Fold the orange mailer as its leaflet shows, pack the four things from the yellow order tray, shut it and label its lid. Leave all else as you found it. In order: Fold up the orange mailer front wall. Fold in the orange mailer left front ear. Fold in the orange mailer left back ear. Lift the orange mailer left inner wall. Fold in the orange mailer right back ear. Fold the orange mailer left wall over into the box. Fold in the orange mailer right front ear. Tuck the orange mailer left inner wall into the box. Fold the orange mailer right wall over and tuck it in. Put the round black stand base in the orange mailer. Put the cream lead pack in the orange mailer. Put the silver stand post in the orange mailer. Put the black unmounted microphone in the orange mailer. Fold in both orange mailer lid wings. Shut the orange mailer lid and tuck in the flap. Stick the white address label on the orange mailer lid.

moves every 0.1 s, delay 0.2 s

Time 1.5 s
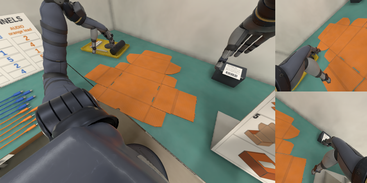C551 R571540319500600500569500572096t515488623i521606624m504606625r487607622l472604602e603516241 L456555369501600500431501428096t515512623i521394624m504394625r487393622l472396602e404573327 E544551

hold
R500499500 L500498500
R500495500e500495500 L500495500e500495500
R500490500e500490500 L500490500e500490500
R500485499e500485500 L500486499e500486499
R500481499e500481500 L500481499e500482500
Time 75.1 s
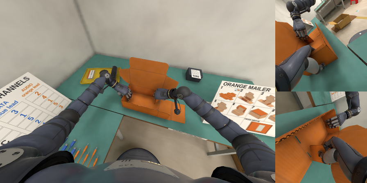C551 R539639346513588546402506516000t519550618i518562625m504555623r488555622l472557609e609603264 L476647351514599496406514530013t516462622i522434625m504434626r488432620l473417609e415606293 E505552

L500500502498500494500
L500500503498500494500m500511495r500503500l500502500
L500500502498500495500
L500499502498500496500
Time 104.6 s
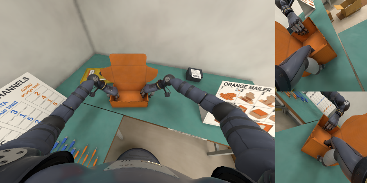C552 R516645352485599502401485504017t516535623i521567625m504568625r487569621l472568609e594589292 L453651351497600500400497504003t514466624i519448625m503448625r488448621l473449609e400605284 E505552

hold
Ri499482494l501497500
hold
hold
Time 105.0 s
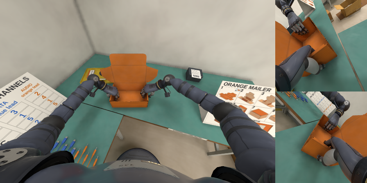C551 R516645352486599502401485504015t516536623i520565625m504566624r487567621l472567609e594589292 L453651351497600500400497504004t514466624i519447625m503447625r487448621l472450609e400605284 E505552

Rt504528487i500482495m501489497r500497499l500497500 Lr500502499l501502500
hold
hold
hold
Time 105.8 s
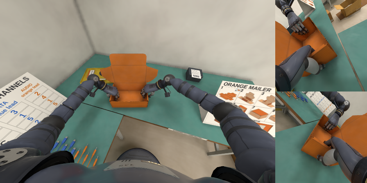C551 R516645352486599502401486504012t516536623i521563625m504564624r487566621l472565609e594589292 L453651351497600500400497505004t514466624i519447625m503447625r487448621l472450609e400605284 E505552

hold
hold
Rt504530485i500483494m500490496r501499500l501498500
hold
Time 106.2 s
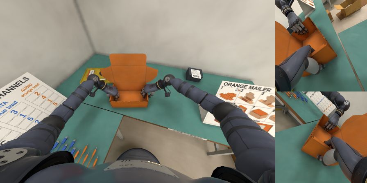C551 R516645352486599502401486504011t516537623i521562625m504563624r487565620l472565609e594589292 L453651351497600500400497505004t514466624i519447625m503447625r487448621l472450609e400605284 E505552

hold
Rr500498500
R500501499
Rt503526487i498487495r500498500l500498500
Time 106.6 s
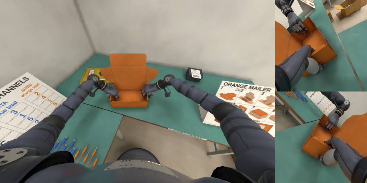C551 R517645352486599502401486504005t516540622i522559624m504560623r488564620l473564609e594589291 L453651351497600500400497504004t514466624i519448625m503447625r487448621l472450609e400605284 E505552

Rt502519492i499491498m500495499
Rt502514495i499494499m500496500
R500503500499499500500t502510497i500496500m500497500
R501507500499498501500t501506498i500499499m500499499r499501501l500499500
R501511500500498501500t501503499i500500499m500499500 L499502500
R501513500500498501500t501500500i500501500m501500500
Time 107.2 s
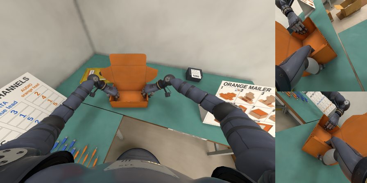C551 R517645352485599501401485503006t516539623i521559625m504560624r488562621l473563609e594589292 L453651351497600500400497504004t514466624i519447625m503447625r487448621l472450609e400605284 E505552

R501513500
R501513500t500503499i500498500m500499500r500499500 Lm501505498l501502499
R502514500t499504499i500497499
R503515500t499504499
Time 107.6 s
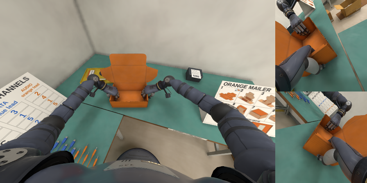C551 R517649352484599501401484500009t517537623i521561625m505561624r487563622l472563609e592591292 L453651351497600500400497505004t514466624i519447625m503447625r487448621l472450609e400605284 E505552

R503519500
R503522500r500499500
R504523499t499504499
R504523499
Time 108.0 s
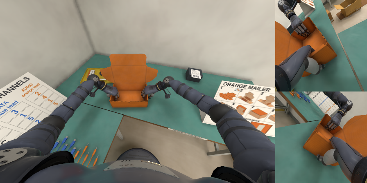C551 R516649353483599503401483499008t517536623i521559624m504560624r487562621l472563609e591592292 L453651352497600500400497504004t514466624i519447625m504447625r487448621l473450609e401605285 E505552

Rt499503499 Lr500502500l501503498
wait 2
R503516499497501497500t499507498i500498500r500499500e499500501 L499500502t500478492i501512495m500504499l501502499
R502509500497501496500t501518494i500493498m500497499r500498499l501498500e500495504 L499495502t500495499i500503499m500501500r500500499l500501500
R500502501498501496500t503528487i499486495m501493498r501496499 L499475502t500501500i500499500m500499500r500499500l500499500
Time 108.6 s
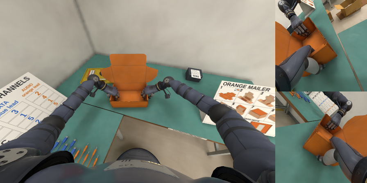C551 R516649353483599503401483499009t517536623i521559624m504560624r487562621l472563609e592591293 L453651352497600500400497504004t514466624i519447625m504447625r487448621l472450609e401605285 E505552

R498496501499501496500t503530485i499484493m501493497r501496499l501498499 L499454501i499500500
R497494501t503528485i499483493m500492497l500498499 L499445501t500500499i499499499m500499499r500498500l500499500
R500496500499501499500 L501446500i500499500m500499500
Rm500491497r500497499 L509456497501498500500t500506500i500491500m500491500r500490500l500491500
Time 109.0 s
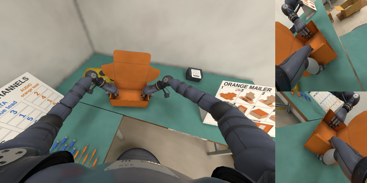C552 R516648352489599501401489499004t517540622i521559625m505559624r488560621l473560609e592588293 L453637351497600499400497504008t514469624i519446625m504446625r486447621l472447609e398600286 E505552

L515468496501495499500t500505500i501491500l501488499
L516483494501490497500t500512500i501486500m500485500r501489500l501480499
L515495492501485497500t501502500i501495500m500495500r501495500l501490500
L513500491501482497500t501506500i501491500m500490500r501490500l500490500
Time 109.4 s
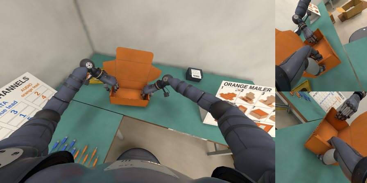C552 R516648352489599500401489500003t517540622i522559625m504558625r488559621l473559608e592588293 L457621349497600500400497500021t514473624i519437625m504438625r486437621l472437609e397598288 E505552

L513501491501482497500t500501500i501496500m500496500r500493500l500497500
L514500491501482498500t500505500i501493500m500493500r500492500l500494500
L515500492502482498500l500497500
L514500492502483497500t500505500i500495500m500495500r500495500l500496500
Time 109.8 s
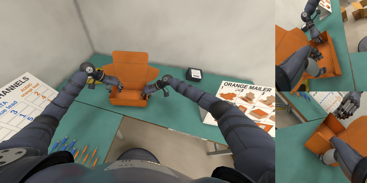C552 R516648352490599500401490500003t517540622i522559625m504558625r488558621l473559608e592588293 L464620346501600501404501473036t515479624i521428625m504428625r487427621l473425609e396602282 E505552

L514500491501483497500i500496500l500497500
L514500491501482498500t500504500i500496500m500496500r500496500l500496500
L514500491501482498500t500504500i500496500m500496500r500496500l500496500
L514500491502483498500
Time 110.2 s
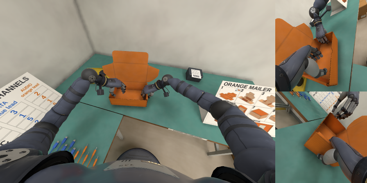C552 R516648352490599500401490500003t517540622i522559625m504558625r488558621l473559608e592588293 L470620342504600504414506449046t515484624i521422625m504422625r487422621l473420609e397606277 E505552

L515500491502483498500t500504500i500497500m500497500r500497500l500497500
L518501491501482498500r500497500
Rt502527486i498482492m501491495 L522501491500482499500t500504500i500497500m500497500r500497500l500497500
L527501490499483500500
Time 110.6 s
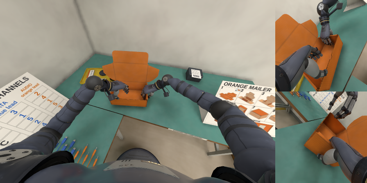C552 R516648352490599500401490500003t517540622i522559625m504558625r488558621l473559608e592588293 L476620339506600507432510428055t515488624i521418625m504418625r487418621l473415609e402612274 E505552

L531501491499482501500t500503500i500497500m500497500r500497500l500497500
L533502491500482501500
L533501491500482501500t501503500i500497500m500497500r500497500l500498500
L532501491499482501500
